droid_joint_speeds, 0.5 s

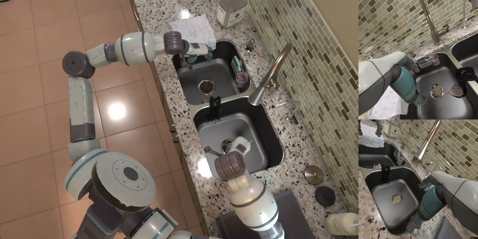R joints 141 60 -57 128 -94 106 -116, 588 -223 1097, 0 0 -100, 100 0 0, 119, tips 21 -14 152, 30 130 154, 6 130 155. L joints -24 130 79 94 91 -60 26, 871 208 1038, 8 -5 -100, -93 36 -9, 80, tips 21 -8 154, 30 -108 154, 6 -109 154. Torso joints 216. Camera 196 -250 2255, 28 25 -93, 67 -74 1

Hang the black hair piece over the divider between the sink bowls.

[0.00, 0.00, 0.00, 0.00, 0.00, 0.00, 0.00, 0.00, 0.000, 0.000, 0.000, 0.000, 0.000, 0.000, 0.000, 0.000, 0.000, 0.00, 0.00, 0.00, 0.00, 0.00, 0.00, -0.01, 0.32, 0.000, 0.000, 0.000, 0.000, 0.000, 0.000, 0.000, 0.000, 0.000, 0.000]
